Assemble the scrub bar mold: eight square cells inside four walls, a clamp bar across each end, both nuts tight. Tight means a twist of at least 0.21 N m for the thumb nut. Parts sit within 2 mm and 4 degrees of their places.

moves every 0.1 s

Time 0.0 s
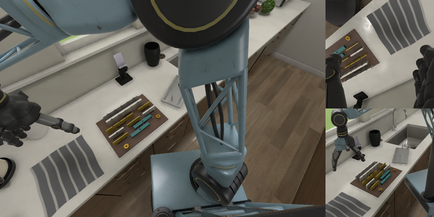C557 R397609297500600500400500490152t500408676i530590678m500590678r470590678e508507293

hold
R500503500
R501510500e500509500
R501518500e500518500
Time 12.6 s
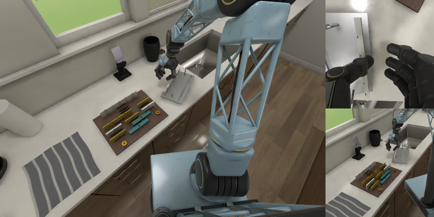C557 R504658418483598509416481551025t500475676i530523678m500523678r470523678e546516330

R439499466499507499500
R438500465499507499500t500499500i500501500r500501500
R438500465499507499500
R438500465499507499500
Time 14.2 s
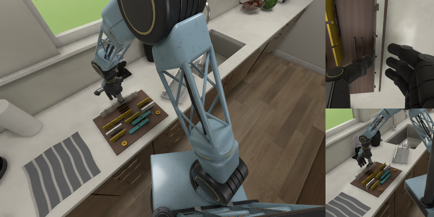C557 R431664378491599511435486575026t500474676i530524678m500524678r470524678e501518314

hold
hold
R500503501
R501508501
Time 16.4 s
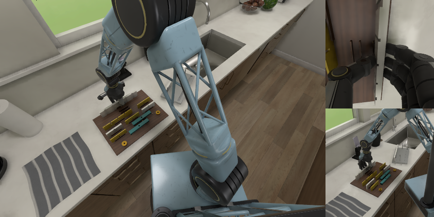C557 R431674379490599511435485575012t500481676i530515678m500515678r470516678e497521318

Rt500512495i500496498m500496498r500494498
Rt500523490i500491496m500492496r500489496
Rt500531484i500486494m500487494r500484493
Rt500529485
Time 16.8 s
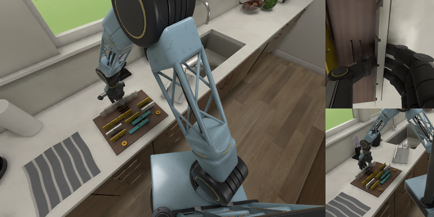C557 R431674379490599511435485575008t500484675i530515678m500515677r470514678e497521318

hold
Rm500486494
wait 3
R501493500
R503484501500502500500
R511467503500507500500
R522454507500515500500
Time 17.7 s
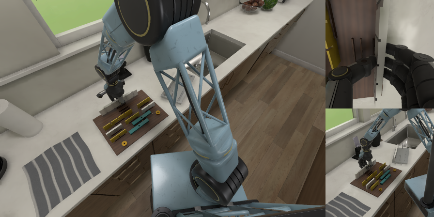C557 R432668379491599512438485577008t500484675i530515678m500515677r470514678e500518315

R538447513500526500500
R553451517499537500500
R563467521499544500500
R567483523499546499500
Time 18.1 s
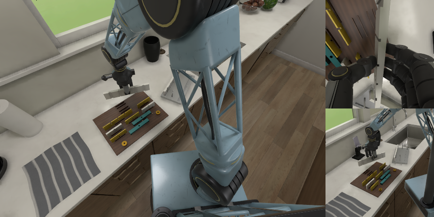C557 R452649386496599514479485597008t500484675i530515678m500515677r470514678e510509304

R567495524499547499500
R567499524499548499500
R568500524500548499500
R569500524500547499500
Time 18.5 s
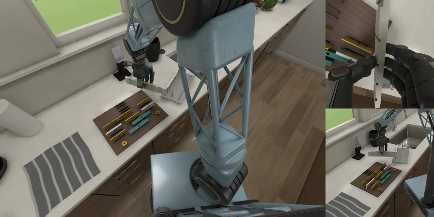C557 R479648394505599513544486589008t500484675i530515678m500515677r470514678e513508303

R568501524500547499500
R568501524500547499500
R568501524499548499500e495508517
R569500525500547499500e495510521
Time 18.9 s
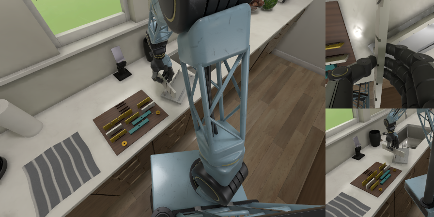C557 R507648403512599506589487543008t500484675i530515678m500515677r470514678e514510308

R568500525500547499500t500527487i500486494e496512524
R567500524500546500500
R563502522500543500500
R555506519500537499500
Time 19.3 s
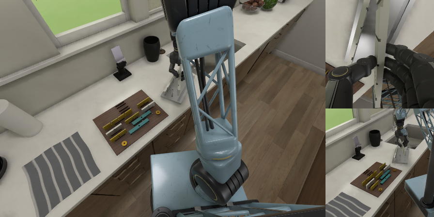C557 R534649412513599497597487480008t500484675i530515677m500515677r470514678e513515319

R538519513500526499500
R521532508500515499500
R508541503
R503542501501501500500
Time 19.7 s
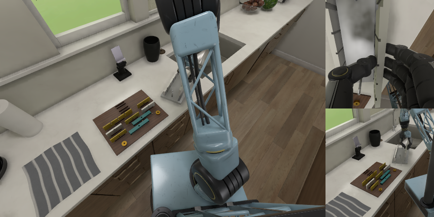C557 R545660416512599493588486456008t500484675i530515677m500515677r470514678e512523331

R500532499501500500500
R500519499
R499507499
hold
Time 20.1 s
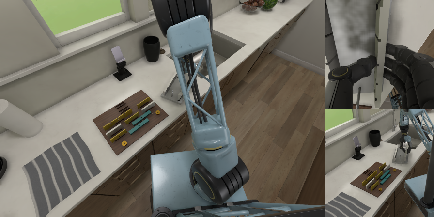C557 R545669416512599494588486455008t500484675i530515677m500515677r470514678e511526336

hold
R500499500
hold
R500500500
R499501499500500499500
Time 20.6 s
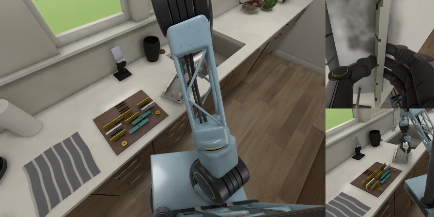C557 R545670416512599494588486455008t500484675i530515677m500515677r470514678e511526335

R499503498
R499504498
R500505499
R501506500
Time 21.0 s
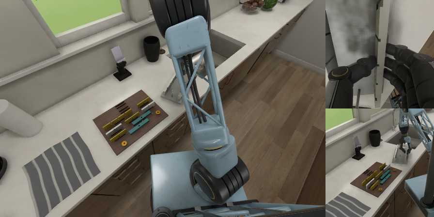C557 R545672415513599494588485455008t500484675i530515677m500515677r470514678e510527336

R500506500
R500506500
R500504500
R500499500
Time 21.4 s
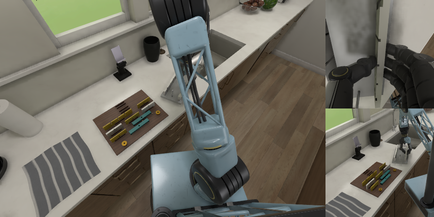C557 R545673416513599494588485455008t500484675i530515677m500515677r470514678e510528337

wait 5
R500500500t500515494i500492497m500492497r500491497
Rt500501500i500499500m500499500r500499500
Rt500499500i500501500m500501500r500501500
R500498500
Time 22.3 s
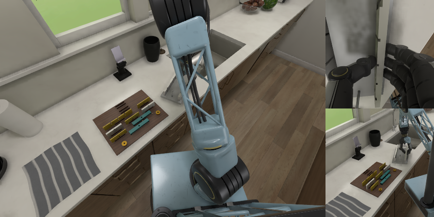C557 R545673415513599494588486455011t500482676i530516678m500516678r470515678e510528337

R500489500t500500499i500501499m500501499r500501499
R500479500t500500499i500501500m500501500
R500472500t500496499i500505500m500505500r500504500
R500474500i500504500m500504500r500504500
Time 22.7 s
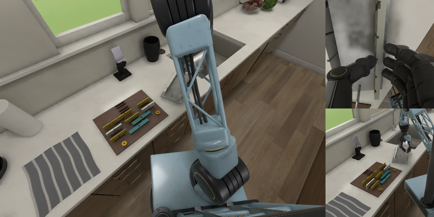C557 R545666415513599494588486455013t500481675i530517678m500517678r470517677e511525333

R500483500t500496500r500504500
hold
Ri500501501m500501501
Rr500501501
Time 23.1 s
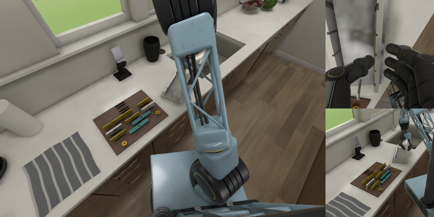C557 R545661415513599494588486455020t500477675i530521678m500521678r470521677e511523331

hold
Rt500496502i500505502m500504501r500506502
Rt500480506i500521504m500520505r500521505
Rt500460507i500569499m500544505r500558503
Rt500442502i500582488m500559500r500582488
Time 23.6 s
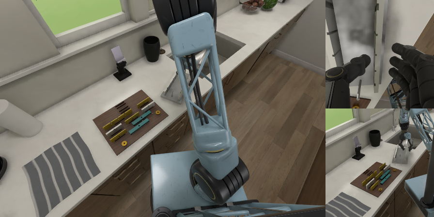C557 R545661415513599494588486455054t500462681i530544684m500539683r470543684e511523331

Rt500448496i500572480m500550495r500573481
Ri500538482m500531494
Rt500480494i500518488r500518489
Rt500489496i500512491r500510492
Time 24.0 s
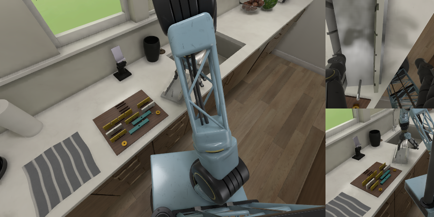C557 R545661415513599494588485455152t500413678i530614665m500589679r470614666e511523331

Rt500494498r500508493
R501497500t500501499i500507494m500497499r500509492
R501491500t500506500i500504497m500493500
R499489500500499500500t500510500m500491500r500503497
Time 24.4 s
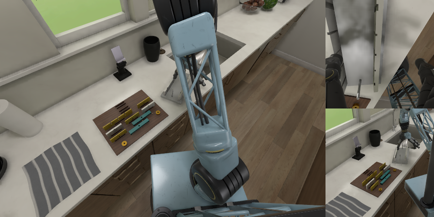C557 R545660415513599494588486455152t500411676i530624657m500586679r470623658e511522330

R497493498500497500500t500511499m500490499
R492499494500490500500t500510499m500490499
R483500487500480500500t500508499m500490499
R471499478501468501500t500507500m500490500
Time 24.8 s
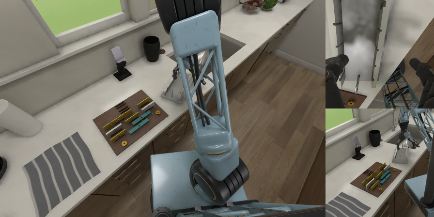C557 R541659413514599496594486468128t500423676i530625657m500574678r470624657e512520326

R461499471501457501500t500506500m500489500
R456499468500451501500t500507500m500489500
R454499467500449501500t500507500m500488500
R454500467499449501500t500508499m500488500
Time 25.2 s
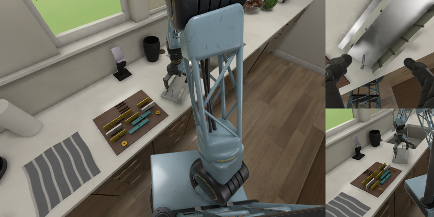C557 R524658401512599505594487532108t500430676i530625657m500561678r470624657e516511313

R455500466499449501500t500508500m500488501
R455500467499449501500t500509500m500488500
R455499468499449501500t500509500m500488500
R455499468499449501500t500509500m500488500
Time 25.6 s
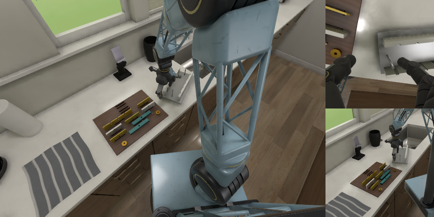C557 R505658388506599511548488587085t500439676i530625657m500547678r470624657e522506304

R455500467498449501500t500509500m500488500
R455500467498449500500t500509500m500488500
R455500468498449500500t500509500m500488500
R457499470498452500500t500511500m500488500
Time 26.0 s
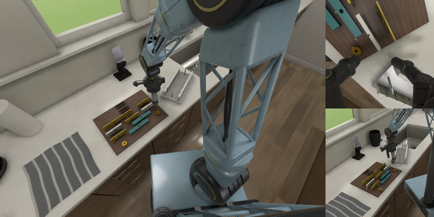C557 R487658375499599510477490597061t500448676i530625657m500533678r470624657e524504300

R463500474498458501500t500512500m500488500
R473505481499469501500t500512500m500495500
R484513489499482501500t500512500m500495500
R493518496499492500500t500512500
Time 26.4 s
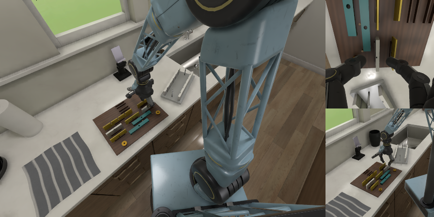C557 R475660367495600507436491576039t500461676i530625657m500523678r470624657e524505301

R498519499t500512500
R500514500t500513500
R501507500t500503499i500499501m500494498r500499501
Rt500510496i500496503m500482493r500497503
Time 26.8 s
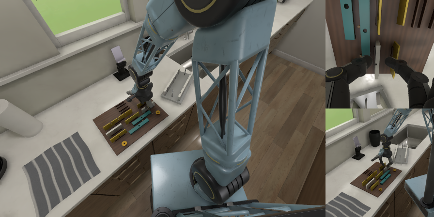C557 R474666367495600507435492575024t500473676i530625657m500520678r470624657e521507305

Rt500502500i500499500m500501500r500501500
Rt500502500m500501501r500501500
Rt500497502i500503498m500510504
R500503499t500501501
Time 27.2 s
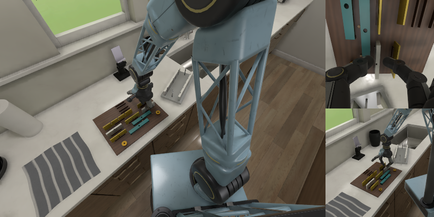C557 R474666367495600507435491575018t500476675i530624657m500517677r470625657e521507305

R500507499
R500513499r500501499
R500516500r500502498
R500517500
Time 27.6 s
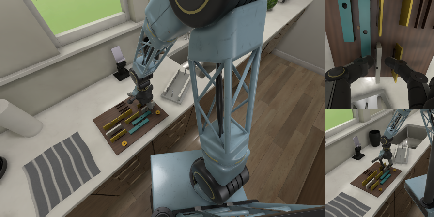C557 R474671366495600506435492575020t500477676i530625657m500520678r470623659e519508308

R500515500
R500509500
hold
hold
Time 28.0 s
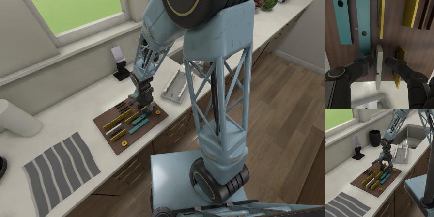C557 R474675367495600506435492575020t500477676i530625657m500520678r470623659e517510311

hold
Rt500503500m500496500r500502498
Rt500505500m500494500
Rt500505500
Rt500505500m500494500
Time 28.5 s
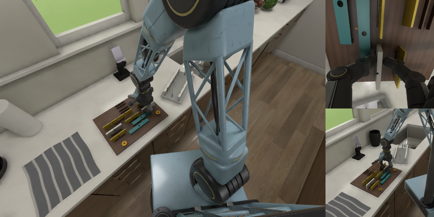C557 R474675367495600507435491575011t500481676i530625657m500515678r470622659e517510311

Rt500505500m500494500
Rt500505500m500494500
Rt500505498i500499501m500492496r500502498
Rt500515493i500496503m500476487r500499501
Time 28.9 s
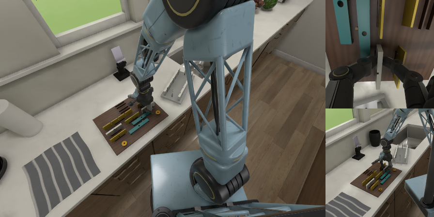C557 R474675367495600507435491575006t500484676i530625657m500512679r470622660e517510311

Rt500525487i500493506m500462476r500496504
Rt500527485i500493506m500459474r500492506
Rt500527485i500492506m500459474r500491507
Ri500492506r500492506
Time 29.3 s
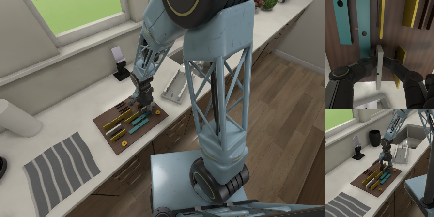C557 R474675367495600507435491575003t500485675i530615665m500512678r470614666e517510311

Rt500526486i500492506r500492505
Ri500492505r500494504
Ri500492505r500495503
R500499500r500494503
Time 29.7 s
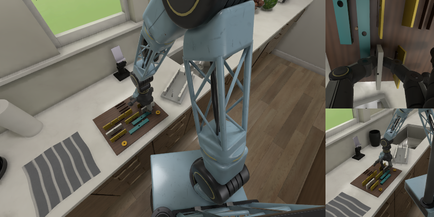C557 R474675367495600507435491575003t500485675i530606671m500512678r470606671e517510311

R501494500i500493504r500495503
R502485502500501501500
R508469510500504501500i500495503r500496502
R516457519500508500500
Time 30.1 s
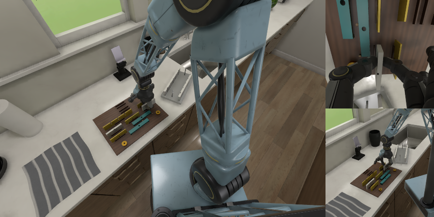C557 R476666369494600507437491577003t500485675i530600674m500512678r470600674e521507307

R527459533500514500500
R536470544500519500500i500499500r500498501
R541485553500522499500
R543494556500523499500
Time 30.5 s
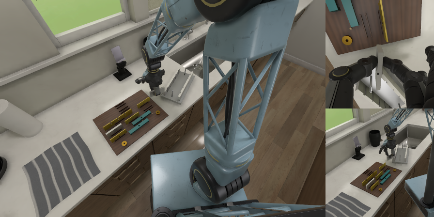C557 R491656387496600508460491591003t500485675i530599675m500512678r470598675e527505305

R543500556500523499500i500498501r500498500
R544501556501523500500i500497501
R544501556501523500500
R544500555501523500500i500497501r500498501
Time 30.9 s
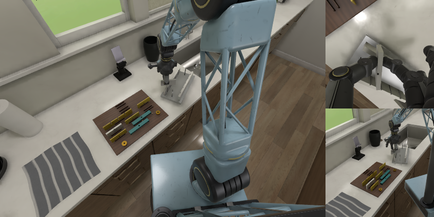C557 R509656409499600509492491599003t500485675i530596676m500512678r470596675e528510317

R544500556501523499500
R544500556501523499500
R543500556501523499500
R542500554501523500500
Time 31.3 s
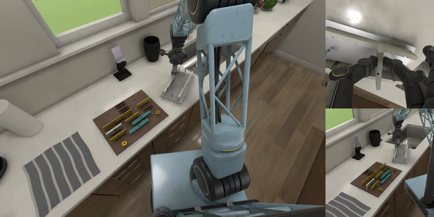C557 R527656432503600508524491597003t500485675i530595676m500512678r470594677e529518330

R538501548501520500500
R532502540501517499500
R521506527501511499500e496517520
R510510514501506499500
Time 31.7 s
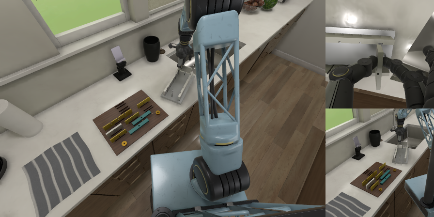C557 R538657446505600508544491589003t500485675i530595676m500512678r470594677e529526342

R503508504
hold
hold
hold
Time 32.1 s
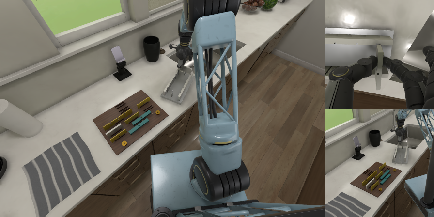C557 R539659447506599508545490589003t500485675i530595676m500512678r470594677e529528343

R500500500
R500501500
R500503499501500499500
R499505499
R499505499
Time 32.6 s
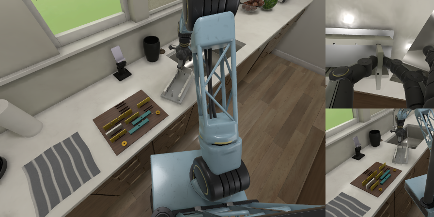C557 R539660446506599509544489589003t500485675i530595676m500512678r470594677e528528343

R500505500
R500506500
R500506500
R500506500
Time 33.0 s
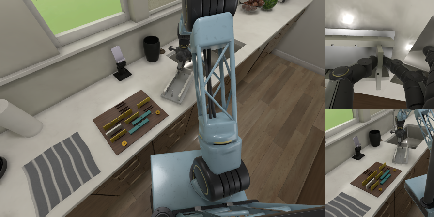C557 R539662447507599509544489589003t500485675i530595676m500512678r470594677e528529344

R500506500
R500506500
R500506500
R500506500
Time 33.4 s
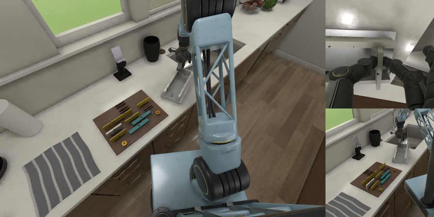C557 R539665447507599509544489589003t500485675i530595676m500512678r470594677e528530346

R500505499
R500506499
R500506500
R500506500
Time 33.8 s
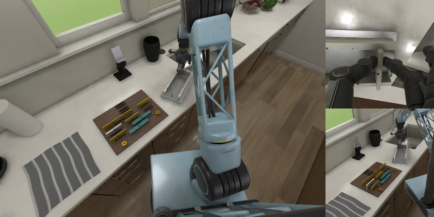C557 R539667446507599509544489589003t500485675i530595676m500512678r470594677e527531347

R500506500
R500506500
R500506500
R500506500
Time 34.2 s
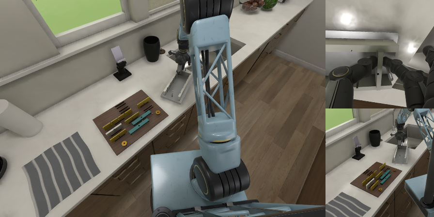C557 R539670447507599509544489589003t500485675i530595676m500512678r470594677e527532348

R500505500
R500506500
R500506500
R500506500
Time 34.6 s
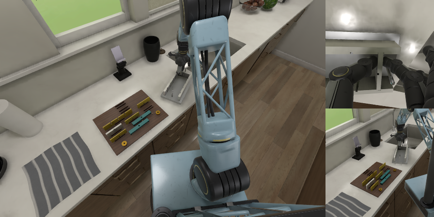C557 R539672447507599509544489589003t500486675i530595676m500512678r470594677e527533349

R500500500
hold
R500500500
hold
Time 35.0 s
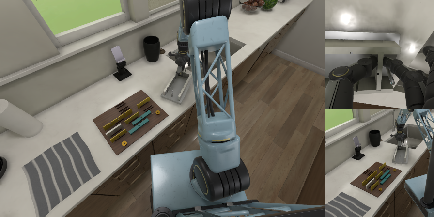C557 R539672447507599509544489589003t500485675i530595676m500512678r470594677e527533349

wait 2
Rt500521490m500465480
Rt500508497m500486494
Rt500499500m500499500
R500499500m500501500
R499494499
R498485497500499500500t500500499m500500499
R491470490500497500500t500498499m500501499
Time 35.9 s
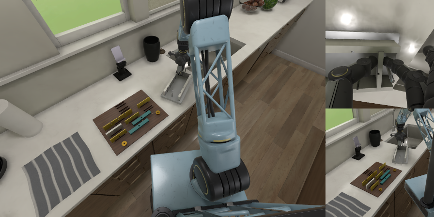C557 R538669446506599509544489589008t500484675i530595676m500515679r470594677e527531347

R482460480500494501500t500495500i500509496m500504499r500509496
R468465465499490501500t500495501i500519490m500504499r500519490
R460478455499488500500i500520489m500504500r500520489
R454492449498486500500i500515490r500516489
